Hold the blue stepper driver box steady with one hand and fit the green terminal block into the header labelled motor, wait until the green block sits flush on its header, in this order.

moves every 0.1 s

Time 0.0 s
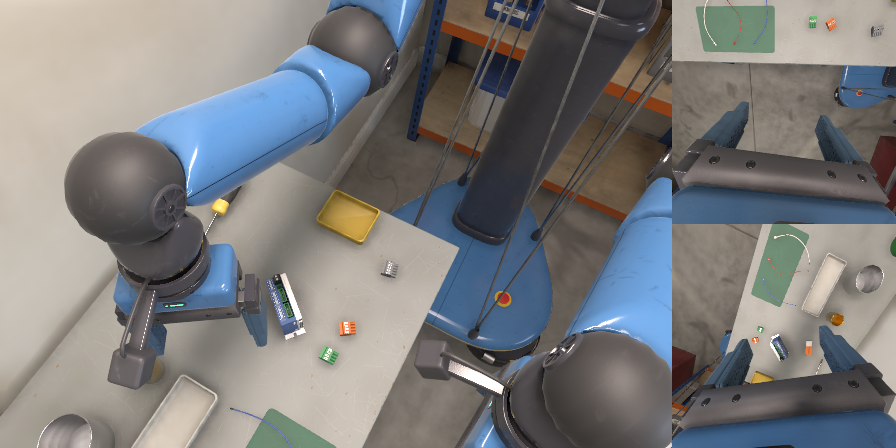C562 R467629285504599483400503492094e504601357 L532638262484599498561511578094e592608318

hold
L499500501499506500500
L498501502498514500500
L495504506497524500500
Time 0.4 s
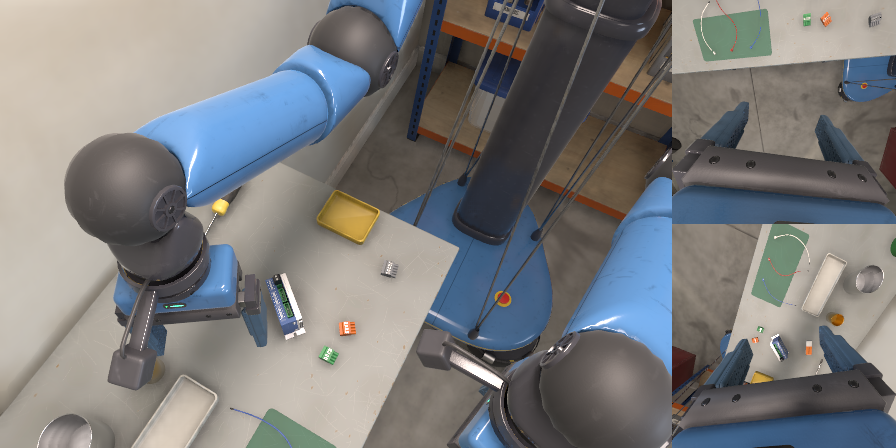C562 R467629285504599483400503492094e504601357 L531638263484599499572513568094e592608318

L492508510496532499460
L489510512495536499460
R500499501 L488512513495537500460
L487513515496537500460
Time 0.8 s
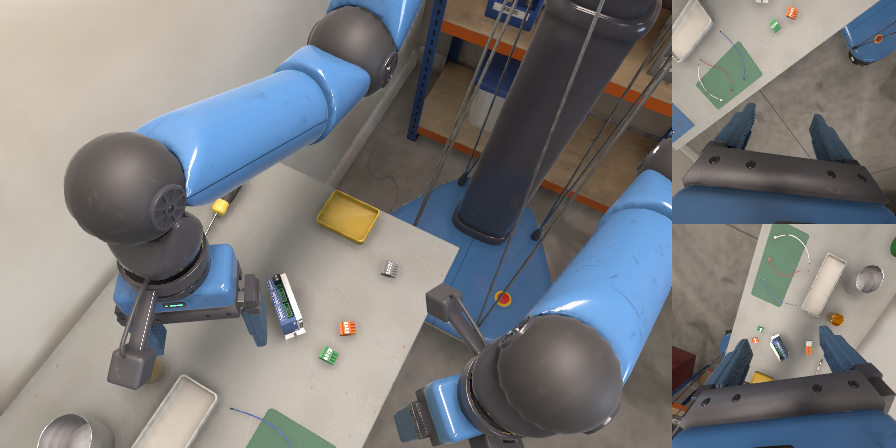C562 R467629285504599483400503492094e504601357 L526643268485599500597515519070e590609320

L486513515496536500460
L486514516495536500471
L485514516495537501500
L485515517496537501500
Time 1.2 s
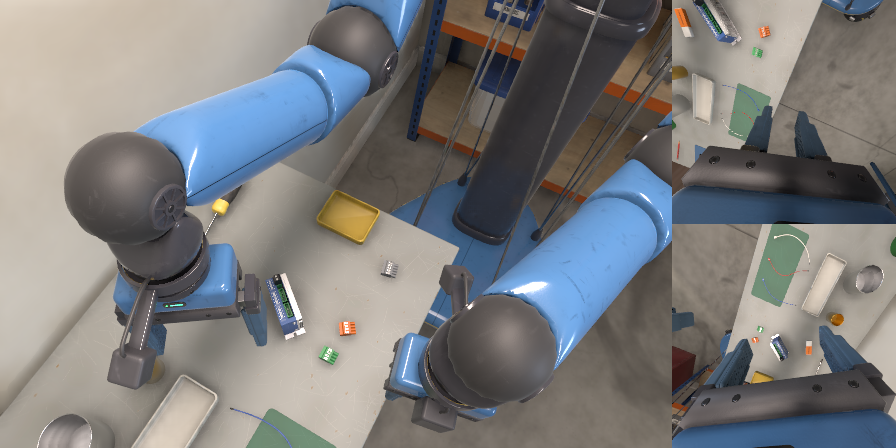C562 R467629285504599483400503492094e504601357 L519650275485599502592515463034e588609324

L485515517496536501500
L485516517496536501500
L485516516495536501500
L484516517495536501500
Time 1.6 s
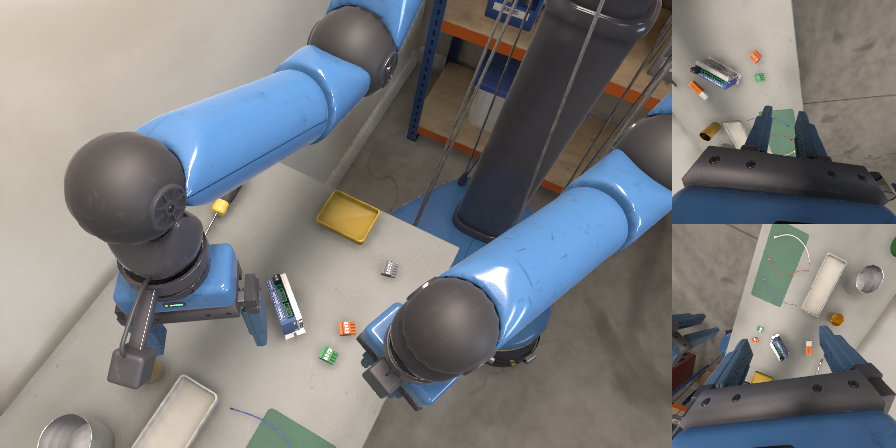C562 R467629285504599483400503492094e504601357 L513657282486599504558511419034e586609327

L485516517496536501500
L485516516496537501500
L485517516496537501500
L485518516496536502500
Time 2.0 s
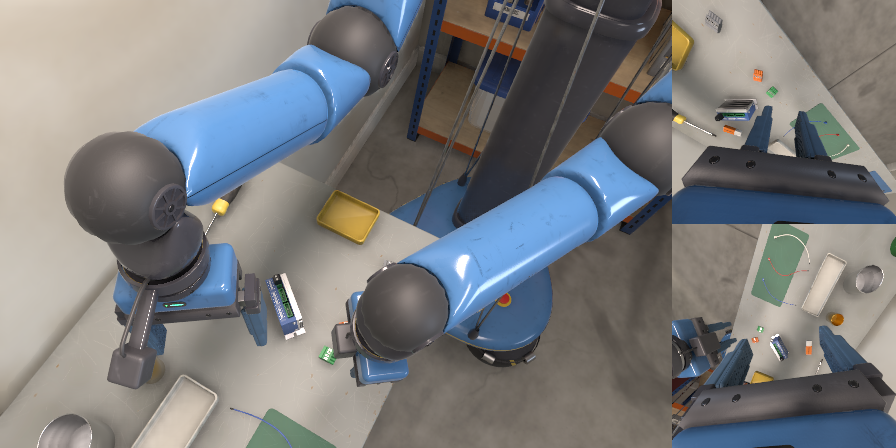C562 R467629285504599483400503492094e504601357 L506665290487599506506506400034e581607329

L486518515496536502500
L488516513496533502500
L491515511496529502500
L494513508498520501500
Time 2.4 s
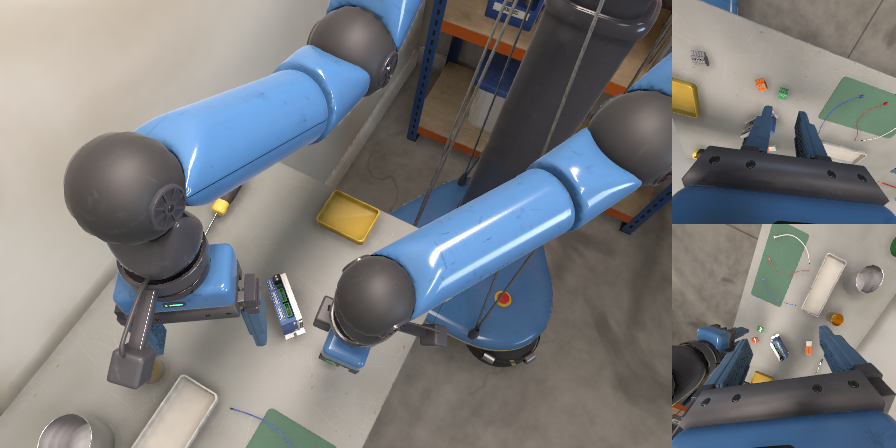C562 R467629285504599483400503492094e504601357 L501672295488599506459501409034e578605330

L496509504499511501500
L498505502
L500503501500501500500
hold
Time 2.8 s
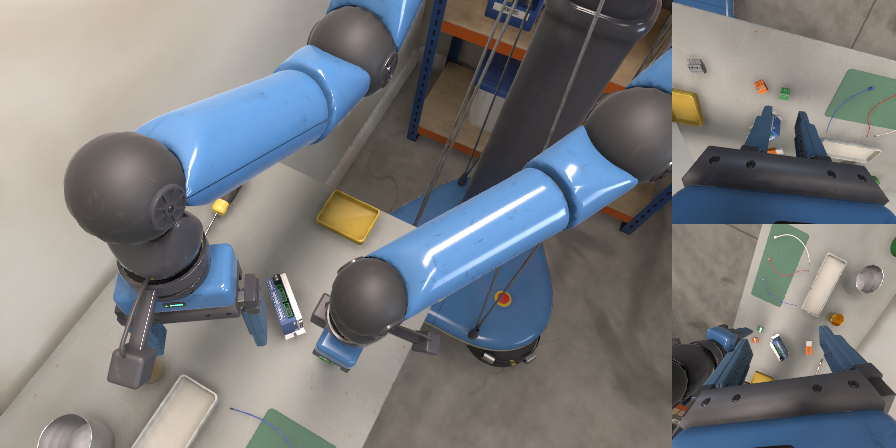C562 R467629285504599483400503492094e504601357 L500675296488599507453500412034e576603330

hold
hold
R500502500 L501502500
R500509500e500509500 L501509500e501510500
R501518500e500518500 L500518500e500519500
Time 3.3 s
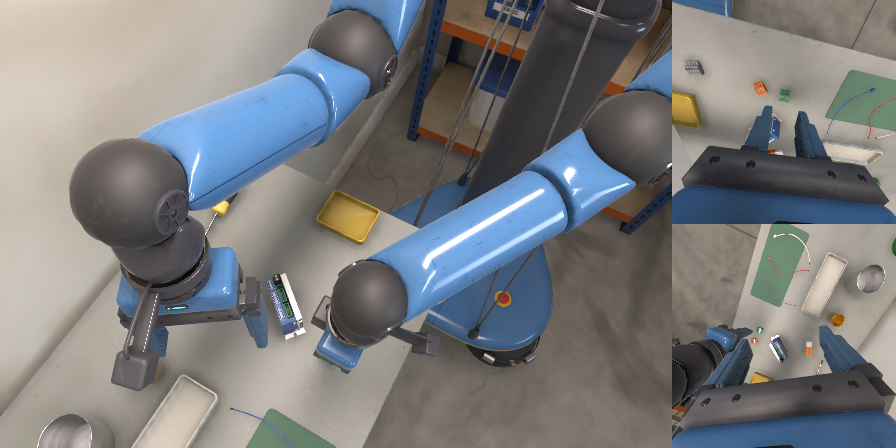C562 R467632285504599483400503492094e504603358 L500678296488599507454500411034e576605330

R501524500e500523501 L500523500e500522500
R500524500e501522501 L499524500e499520500
R500523500e500521501 L500523500e500520500
R500518501e500520500 L500517500e501521501
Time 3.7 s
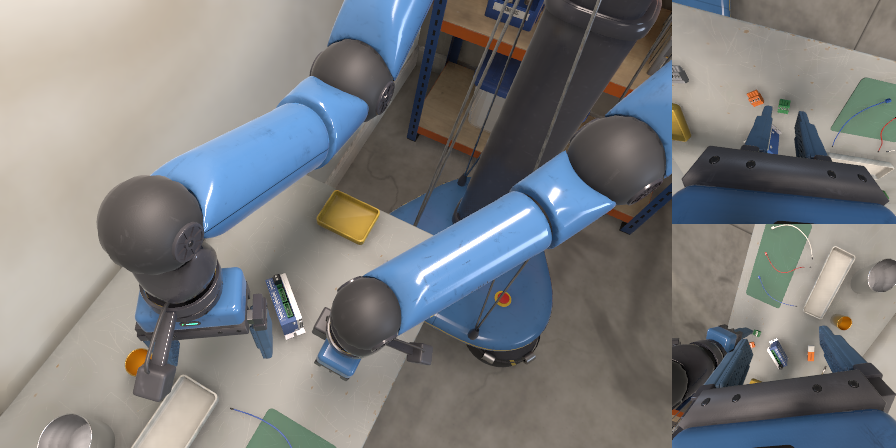C562 R467643285504599483400503492094e504613358 L500688296488599507454500411034e576614330

R500509501e499514499 L500509500e501518501
hold
hold
hold
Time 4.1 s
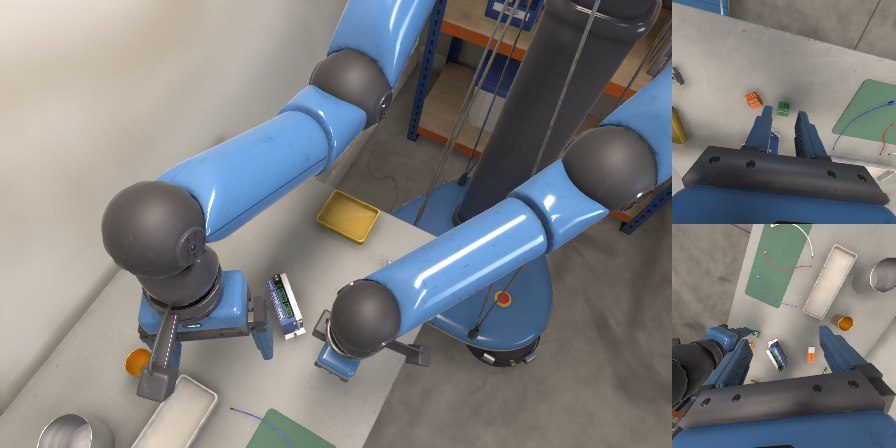C562 R467644285504599483400503492094e504616357 L500690296488599507454500411034e576618330

hold
hold
L500505500
L500510500
L500515500
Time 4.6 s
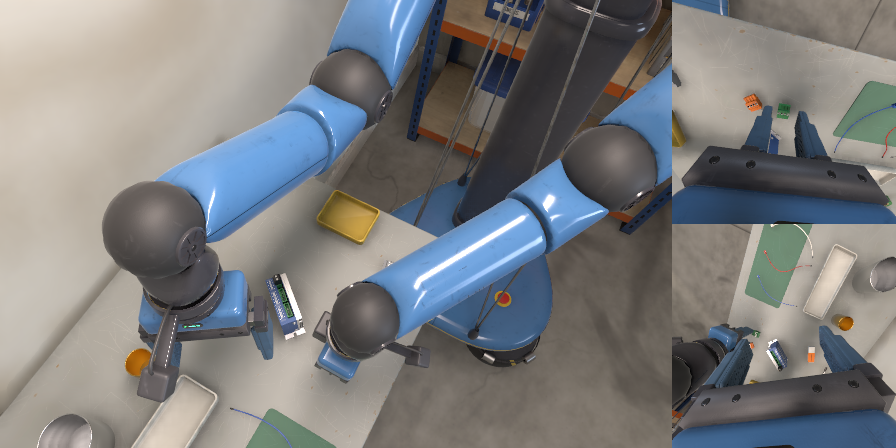C562 R467644285504599483400503492094e504616357 L500692296488599507454500411034e576618330

L500518500
L500517500499500500500
L500514500
L499509500
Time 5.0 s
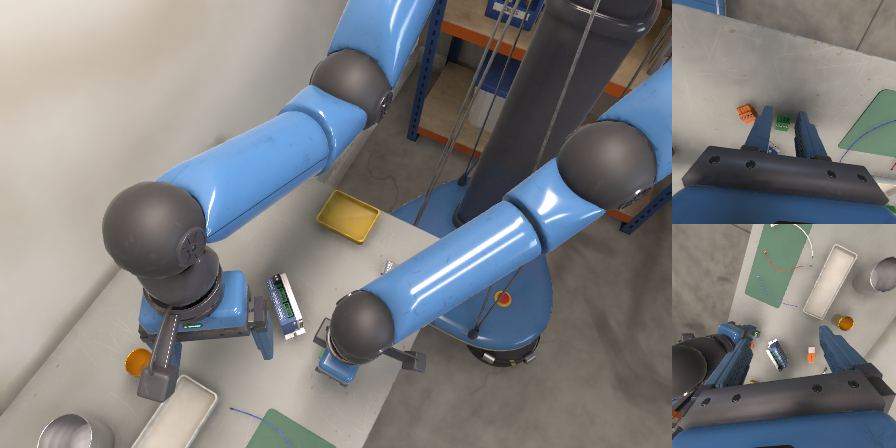C562 R467644285504599483400503492094e504616357 L500699296488599506454500411034e573614329

L500506501
hold
L500500500
L500499500500500500466
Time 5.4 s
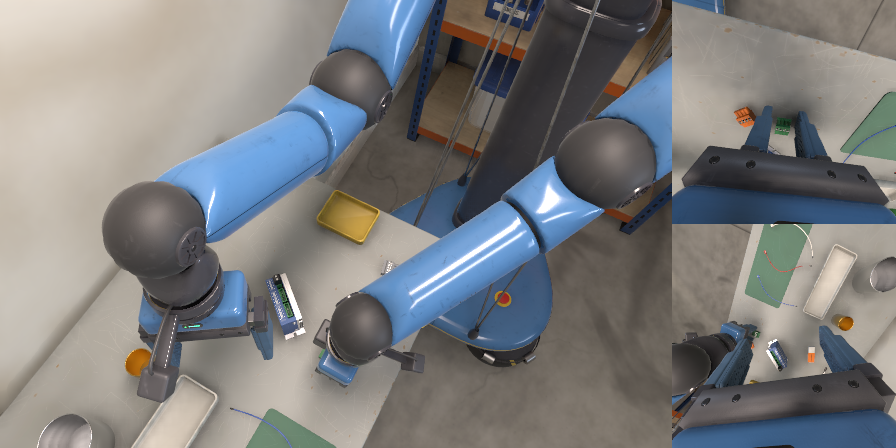C562 R467644285504599483400503492094e504616357 L500701296488599506453500411034e572613328

hold
L500500500
hold
hold
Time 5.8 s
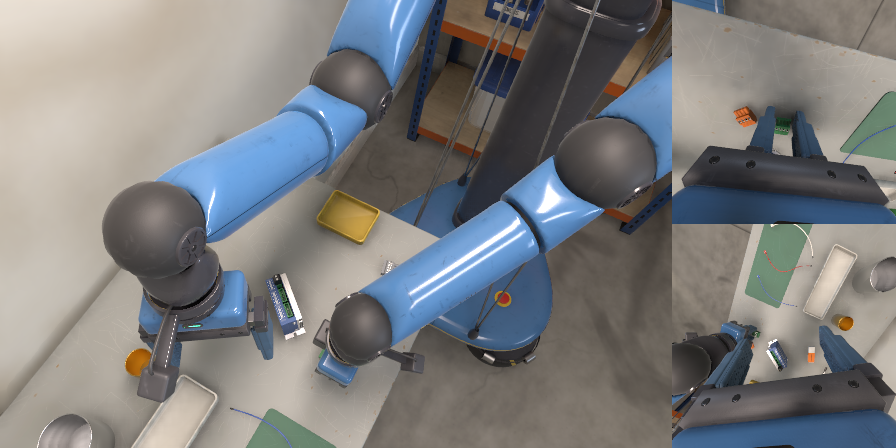C562 R467644285504599483400503492094e504616357 L500701296488599506454500411020e572612328

hold
hold
hold
R503502502498492499500 L500491501
R506506505497482499460 L500480501501501500500
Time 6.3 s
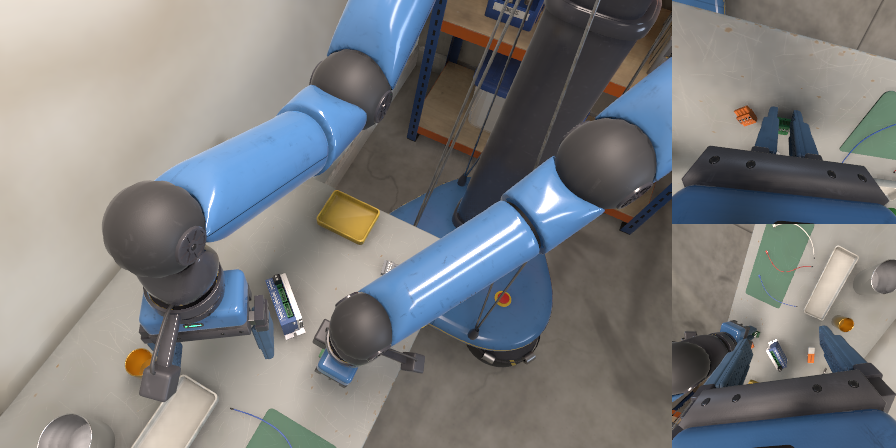C562 R467644285506598483401504487094e504617358 L500699296488599506454500411019e573614329

R509509509495474499460 L502473502504504501500
R512510511493468498460 L503470504507508503500
R514511513491465498460 L503472505510512504500
R515511514490465498460 L502476504511514505500
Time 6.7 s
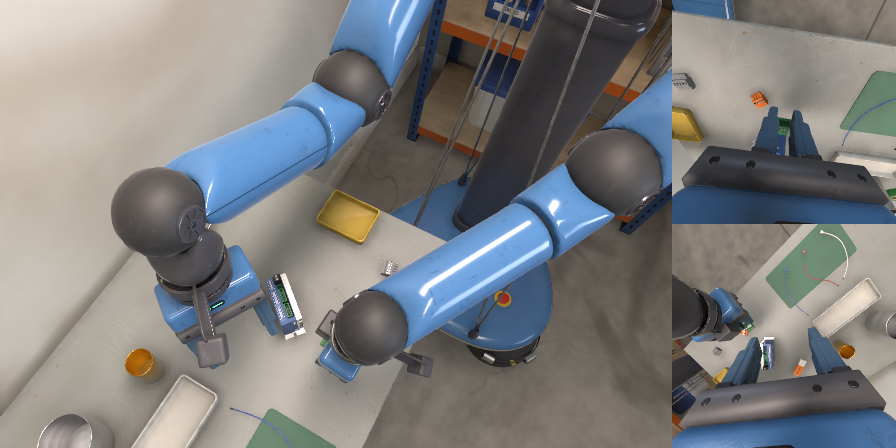C562 R472649290517596478417502444058e505622364 L501687297485597517444506418019e577618328

R516511514488466499466 L502481504512515508500
R516510515487467500500 L502485504512515509500
R517510515486467500500 L502487505511515511500
R518509515485468500500 L503488505510515512500
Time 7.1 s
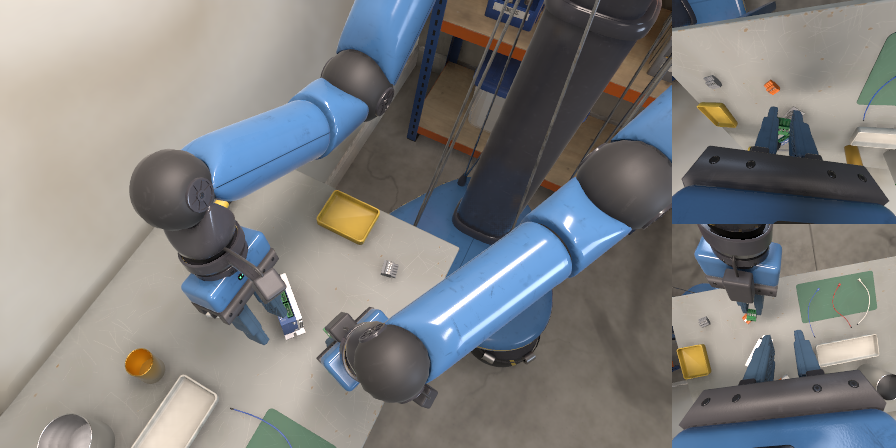C562 R479653296531591472455487411024e507629372 L501680299478590537425509434019e578616323

R518509516484469501500 L503490504510514513500
R519509516483469502500 L502491504509513515500
R519509515482470502500 L502492504508513516500
R520509515480470503500 L502493504507513517500
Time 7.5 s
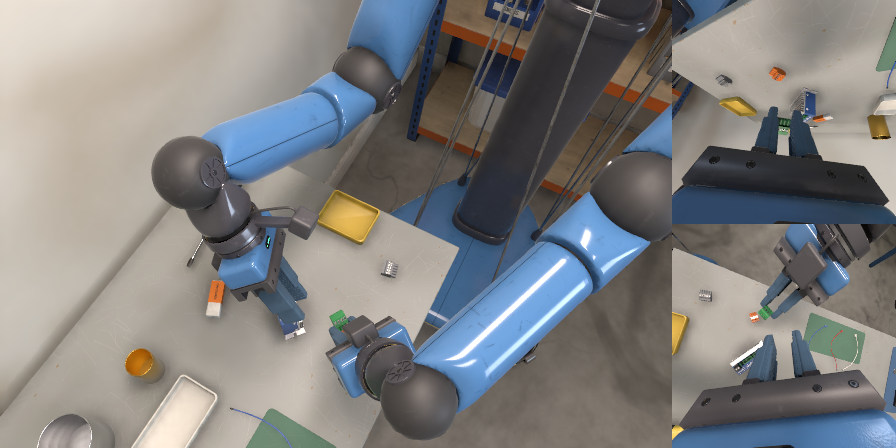C562 R487657303543584466500462407024e511635381 L502676301469578554412499452019e581616319

R521510514479471503500 L502494503506512518500
R521510513479473503500 L502495503506511518500
R520509511481477503500 L501496502505509517500
R518510508484482503500 L501497502503507515500
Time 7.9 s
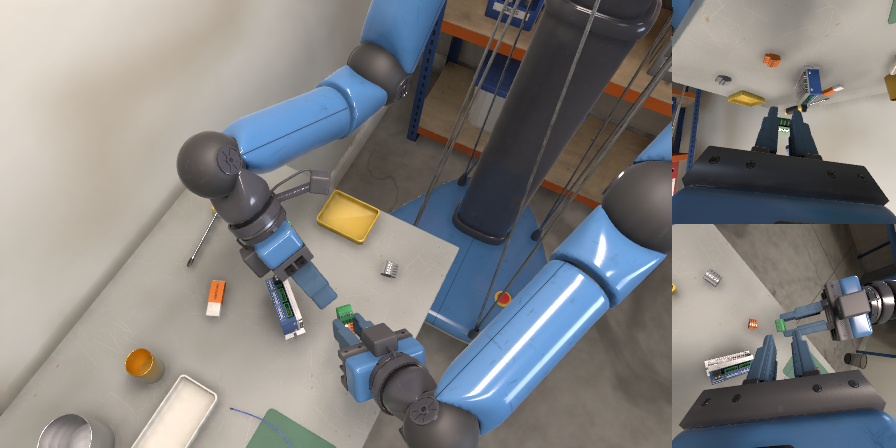C562 R496662309554574461536437431024e516640389 L503674302460563566408478467019e582614315

R514510503491490502500 L501499501502505510500
R509508499 L501500501501503506500
R505504499
hold
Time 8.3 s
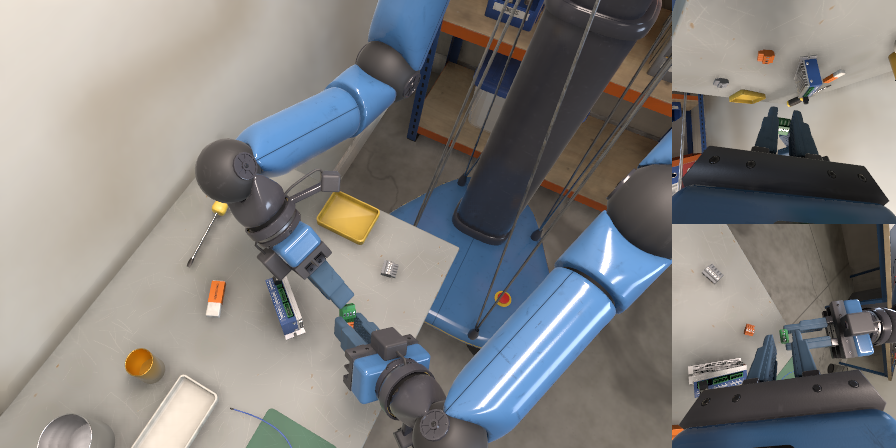C562 R501665309556572460543433440024e519642391 L503674302457558570410468471019e583613314

hold
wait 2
R501502499499500500500
R504505497
R506508496
